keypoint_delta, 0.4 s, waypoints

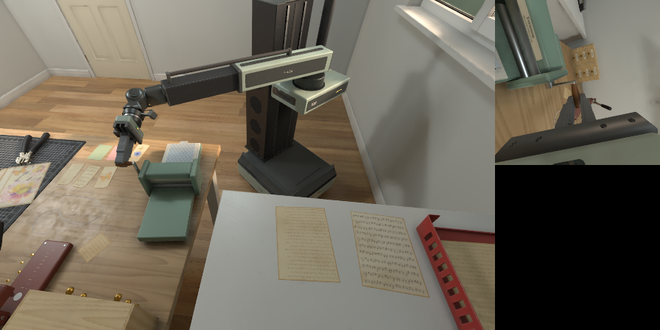R -409 519 495, 1 30 -95, 1 -95 -30, 14. Camera 1417, -1 74 68, 100 1 0

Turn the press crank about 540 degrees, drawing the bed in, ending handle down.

R501506475500494498500503500
